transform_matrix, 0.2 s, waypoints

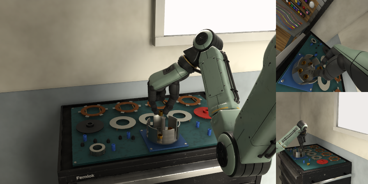R 574 0 95, 17 0 -99, 31 95 5, 3, tips 20 39 149, 22 69 150, 8 53 80, -13 49 71. Base. Camera -142 362 476, 87 -34 -37, -37 -93 0
matrix: -0.935 0.310 0.172 0.574 0.315 0.949 -0.003 0.000 -0.164 0.052 -0.985 0.095; gripper: 0.003; thumb: 0.020 0.039 0.149; index: 0.022 0.069 0.150; middle: 0.008 0.053 0.080; ring: -0.013 0.049 0.071
base: 0.000 0.000 0.000

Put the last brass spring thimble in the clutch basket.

matrix: -0.940 0.303 0.156 0.575 0.306 0.952 -0.005 0.001 -0.150 0.043 -0.988 0.081; gripper: 0.000; thumb: 0.020 0.044 0.148; index: 0.022 0.064 0.149; middle: 0.008 0.053 0.081; ring: -0.013 0.049 0.072
